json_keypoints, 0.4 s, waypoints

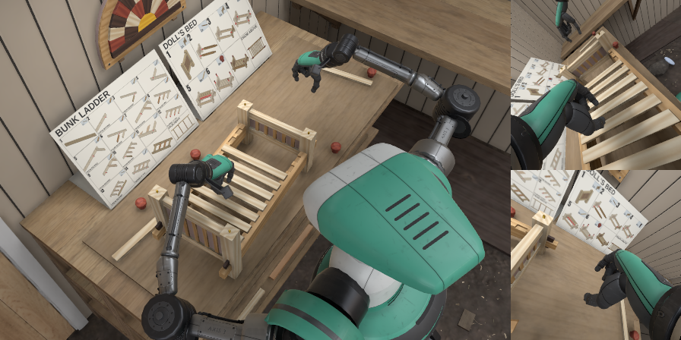R 489 -492 207, 2 2 -100, 99 -14 2, 34, tips 15 13 124, 15 81 125, 6 43 74, -10 40 66, -21 39 60. L 478 -64 171, 0 -8 -100, -6 100 -8, 15, tips 15 -26 124, 15 -68 125, 7 -43 74, -10 -41 66, -22 -39 60. Base. Camera -38 500 1320, 34 -47 -82, -81 -58 0
{"right": {"points": [486.5, -494.8, 326.9, 462.5, -488.1, 206.5, 516.0, -495.6, 207.5], "thumb": [14.9, 12.9, 124.4], "index": [14.8, 80.7, 125.4], "middle": [6.4, 43.3, 73.9], "ring": [-9.9, 40.3, 66.1], "little": [-21.5, 39.2, 59.5]}, "left": {"points": [477.9, -55.1, 291.0, 476.9, -46.7, 170.0, 479.0, -81.5, 172.6], "thumb": [15.0, -25.7, 123.9], "index": [15.2, -68.2, 125.4], "middle": [6.5, -43.2, 74.0], "ring": [-9.7, -40.6, 66.2], "little": [-21.6, -39.1, 59.7]}, "base": [0.0, 0.0, 0.000]}

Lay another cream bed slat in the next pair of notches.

{"right": {"points": [488.9, -576.5, 284.5, 468.7, -559.8, 164.3, 513.3, -590.4, 164.8], "thumb": [15.0, 13.0, 124.4], "index": [14.9, 80.9, 125.2], "middle": [6.4, 43.3, 73.8], "ring": [-10.0, 40.3, 66.0], "little": [-20.7, 39.3, 59.1]}, "left": {"points": [478.0, -55.1, 290.8, 476.9, -46.5, 169.8, 479.1, -81.8, 172.5], "thumb": [15.3, -26.2, 123.9], "index": [15.1, -67.6, 125.3], "middle": [6.5, -43.1, 74.0], "ring": [-9.7, -40.6, 66.3], "little": [-21.3, -38.3, 59.1]}, "base": [0.0, -0.1, 0.000]}
